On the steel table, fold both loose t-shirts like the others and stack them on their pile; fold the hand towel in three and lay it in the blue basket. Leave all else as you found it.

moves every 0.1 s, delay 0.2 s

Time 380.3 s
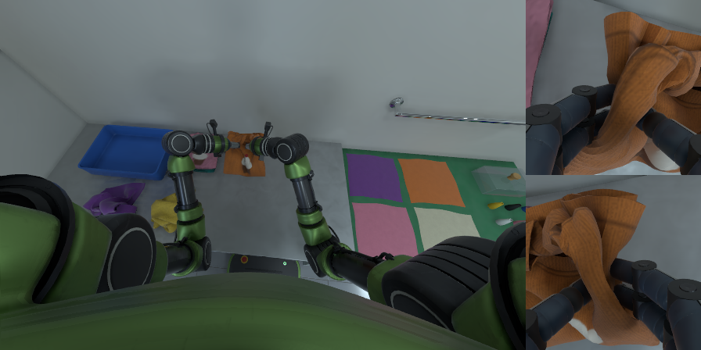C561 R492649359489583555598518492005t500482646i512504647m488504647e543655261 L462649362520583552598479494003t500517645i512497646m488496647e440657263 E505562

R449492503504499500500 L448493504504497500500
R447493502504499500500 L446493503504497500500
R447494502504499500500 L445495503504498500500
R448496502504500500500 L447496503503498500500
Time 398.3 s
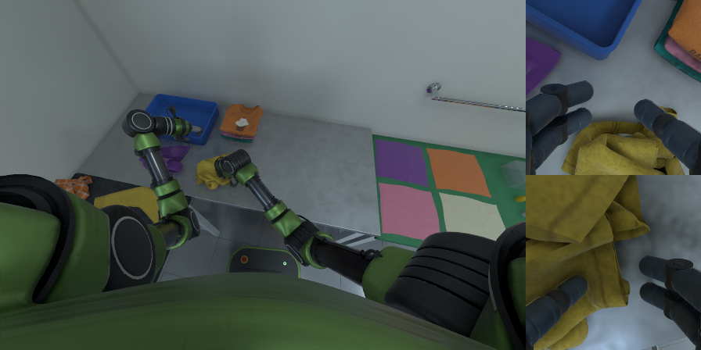C561 R457691346495600501583504444039t500471646i512528647m488528646e528650269 L421653381505588547598486517031t500525645i512476647m488476646e429651284 E505562

R500500499t500506500i500495500m500495500
R499500500
Rt500506500i500495500
R498499501t500506500i500495500m500495500
R498499501t500506500i500495500
R498499501t500506500i500495500m500495500
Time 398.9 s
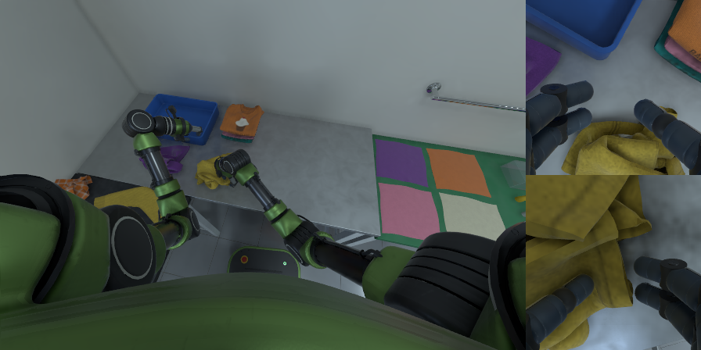C561 R457691346495600501583504444028t500478646i512523646m488523646e527650269 L421653381505588547598486517031t500525645i512476647m488476646e429651284 E505562

R498499501t500506500i500495500m500495500
Rt500506500i500495500m500495500
R498500501t500506500i500495500m500495500
Rt500506500i500495500m500495500
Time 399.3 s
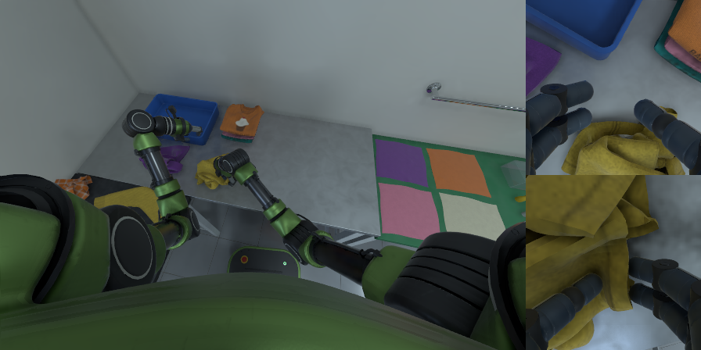C561 R456691347495600501583504444017t500484646i512518647m488518647e527649270 L421653381505588547598486517031t500525645i512476647m488476646e429651284 E505562

R498500501t500506500i500495500m500495500
R499499500t500506499i500495500m500495500
Rt500507499i500495500m500494500
Rt500507499i500494500m500494499
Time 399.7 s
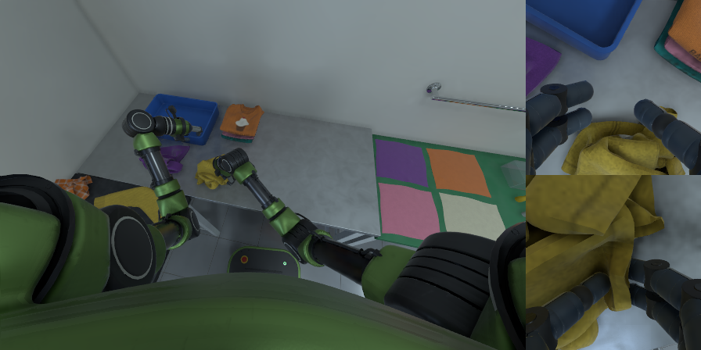C561 R455691347495600501583504444005t500490646i512512647m488513647e526649271 L421653381505588547598486517031t500525645i512476647m488476646e429651284 E505562

Rt500502499i500494499m500493499
Ri500492499m500492499
Ri500492499
Ri500492499m500492499
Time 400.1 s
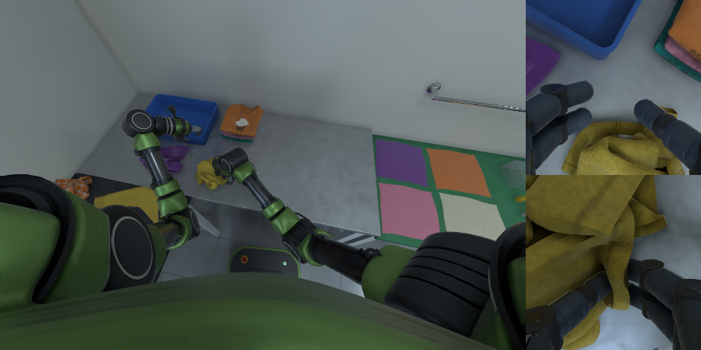C561 R455691347495600501583504444002t500491647i512509648m488511648e526649271 L421653381505588547598486517031t500525645i512476647m488476646e429651284 E505562

Rt500505498i500496498m500496498
Rt500512495i500492496m500491496
Rt500518491i500487493m500487493
Rt500522489i500483492m500483492
hold
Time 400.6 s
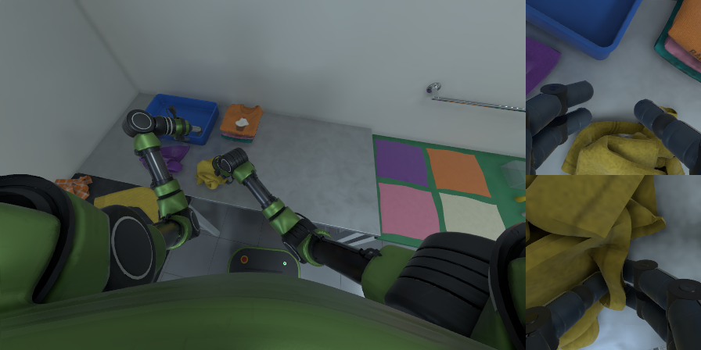C561 R455691347495600501583504444000t500490647i512506648m488507648e526649271 L421653381505588547598486517031t500525645i512476647m488476646e429651284 E505562

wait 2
R501498498
R502496497501499501500
R504493495502498501500
R507489492503497501500
R510485489503496501500
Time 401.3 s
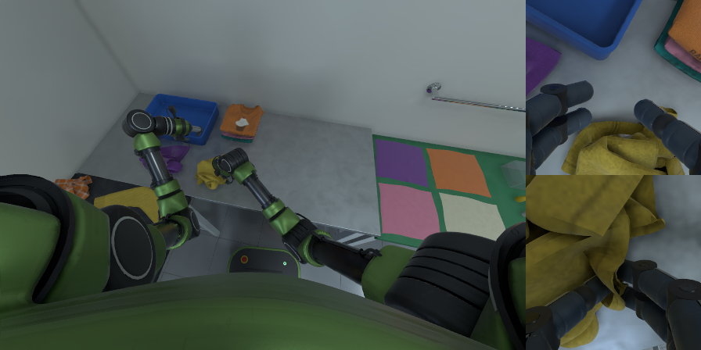C561 R455690347495600501583505445000t500492646i512505647m488506647e526649270 L421653381505588547598486517031t500525645i512476647m488476646e429651283 E505562

R513481487504495501500
R517478488505494501500
R521477489505493501500
R525476492505492501500
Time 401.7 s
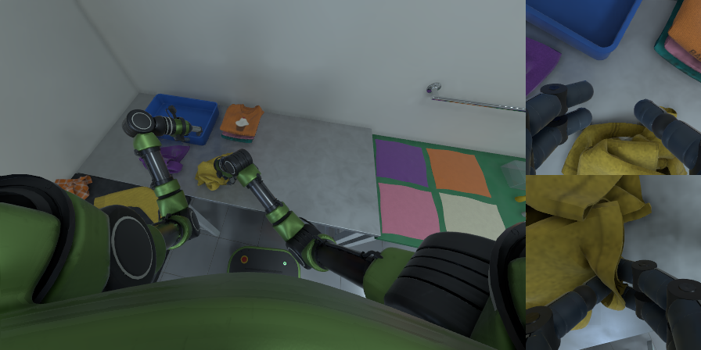C561 R459684343493600506586509450000t500492646i512505647m488506647e530651266 L421653381505588547598486517031t500525645i512476647m488476646e429651284 E505562

R528476494506491500500
R531476495506490500500
R534477495506490500500
R537477495506490500500
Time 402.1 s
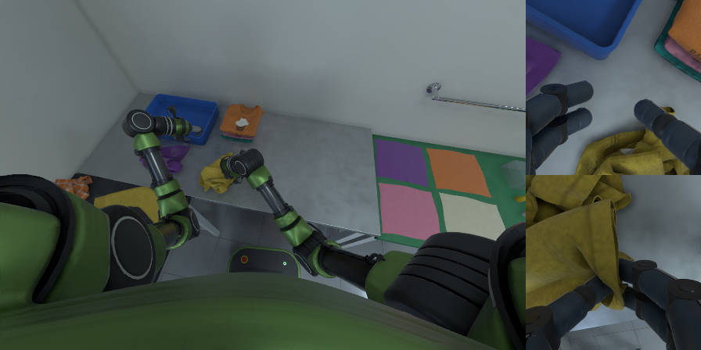C561 R467676341492599512591513460000t500492646i512505647m488506647e536654261 L421653381505588547598486517031t500525645i512476647m488476646e429651284 E505562

R540478495506491499500
R540479495505491499500
R539482495505492499500
R535485497504493500500
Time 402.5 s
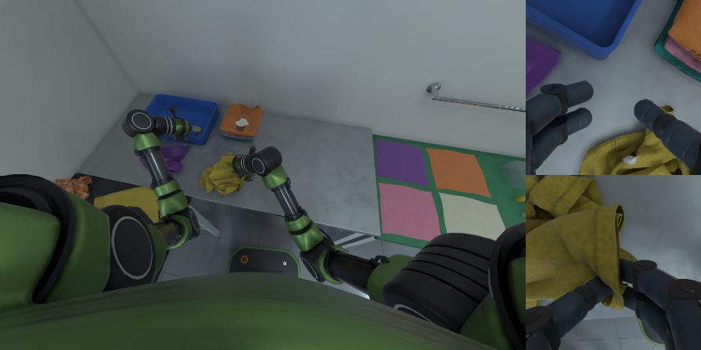C561 R480669339490598518595515471000t500492646i512505647m488506647e541655257 L421653381505588547598486517031t500525645i512476647m488476646e429651284 E505562

R530488497503494500500
R522491498502496500500
R515494498
R508497499501499499500
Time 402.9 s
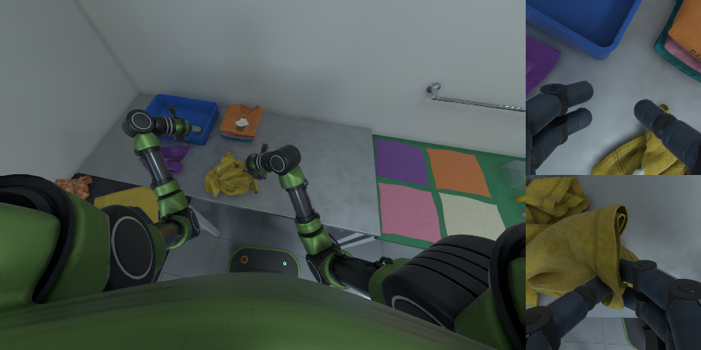C561 R491664339489597522596516479000t500492646i512505647m488506647e544656254 L421653381505588547598486517031t500525645i512476647m488476646e428651284 E505562

hold
hold
hold
hold
R501499499
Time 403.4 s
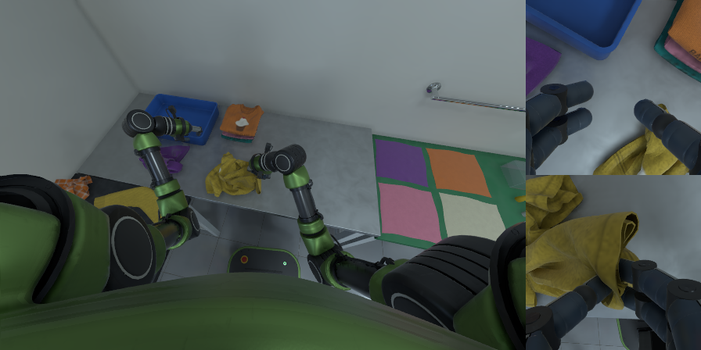C561 R493664338489597522597515480000t500492646i512505647m488506647e545656254 L421653381505588547598486517031t500525645i512476647m488476646e429651284 E505562

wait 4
R501498499 Lt500506500i500494500m500494500
R502497500501500500500 L501498498501500499500t500509500i500491500m500491500
R503494502 L502497498501500498500t500508500
R504492503502500500500 L502496497502499496500i500495500m500495500
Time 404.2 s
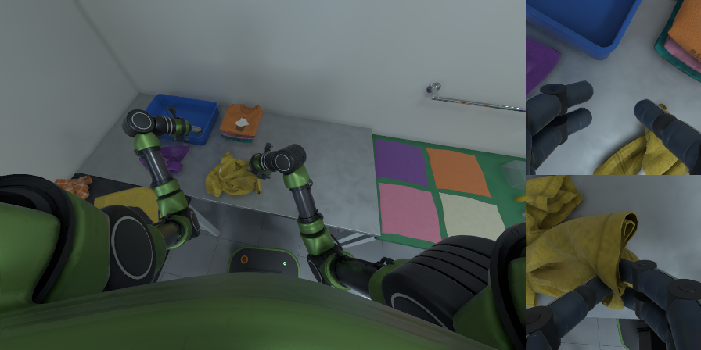C561 R493663338489597522597515480000t500492646i512505647m488506647e545656254 L421653381505588547598486517037t500528645i512474647m488474646e428651284 E505562

R505489505503499499500 L503495496503499495500
R507486507504499499500 L504494494504499493500
R509482509505500499500 L505493493504499492500
R510479510506500499500 L506492493505499491500
